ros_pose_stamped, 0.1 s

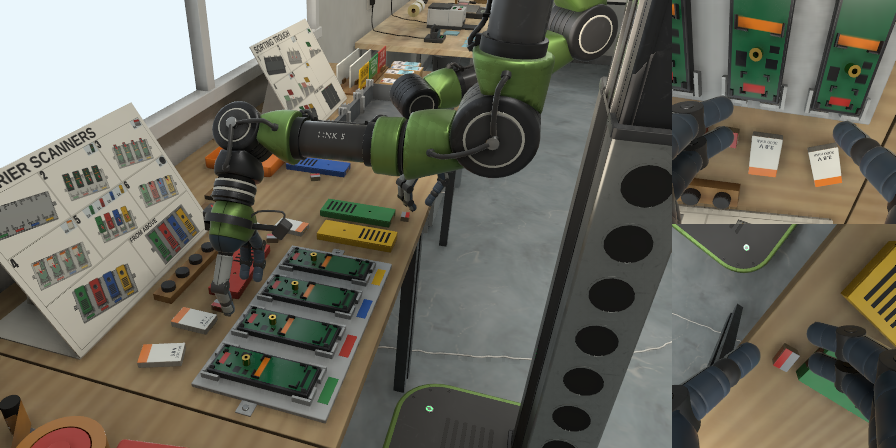R 227 -144 66, 12 6 -99, 69 72 13, 32, tips 0 -25 146, 12 24 147, -12 24 147. L 418 297 106, 0 0 -100, -8 100 0, 68, tips 0 43 145, 12 -42 146, -12 -43 146. Base. Camera 61 880 623, 28 -81 -52, -95 -33 0
right_pose: {position: {x: 0.2266, y: -0.1438, z: 0.0658}, orientation: {x: 0.373, y: 0.926, z: 0.052, w: 0.042}}
right_gripper: {position: 0.0322}
right_thumb: {thumb_x: 0.0000, thumb_y: -0.0253, thumb_z: 0.1456}
right_index: {index_x: 0.0115, index_y: 0.0240, index_z: 0.1470}
right_middle: {middle_x: -0.0115, middle_y: 0.0241, middle_z: 0.1468}
left_pose: {position: {x: 0.4182, y: 0.2973, z: 0.1063}, orientation: {x: -0.038, y: 0.999, z: 0.002, w: 0.000}}
left_gripper: {position: 0.0684}
left_thumb: {thumb_x: 0.0000, thumb_y: 0.0431, thumb_z: 0.1453}
left_index: {index_x: 0.0115, index_y: -0.0423, index_z: 0.1465}
left_middle: {middle_x: -0.0115, middle_y: -0.0425, middle_z: 0.1463}
base: {forward: 0.0000, left: 0.0000, turn_left: 0.000}

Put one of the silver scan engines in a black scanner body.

right_pose: {position: {x: 0.2393, y: -0.1548, z: 0.0583}, orientation: {x: 0.166, y: 0.985, z: 0.027, w: 0.039}}
right_gripper: {position: 0.0327}
right_thumb: {thumb_x: 0.0000, thumb_y: -0.0256, thumb_z: 0.1457}
right_index: {index_x: 0.0115, index_y: 0.0246, index_z: 0.1473}
right_middle: {middle_x: -0.0115, middle_y: 0.0241, middle_z: 0.1470}
left_pose: {position: {x: 0.4348, y: 0.2816, z: 0.1077}, orientation: {x: -0.046, y: 0.999, z: 0.001, w: 0.000}}
left_gripper: {position: 0.0679}
left_thumb: {thumb_x: 0.0000, thumb_y: 0.0429, thumb_z: 0.1453}
left_index: {index_x: 0.0115, index_y: -0.0419, index_z: 0.1464}
left_middle: {middle_x: -0.0115, middle_y: -0.0421, middle_z: 0.1463}
base: {forward: -0.0001, left: 0.0000, turn_left: 0.000}
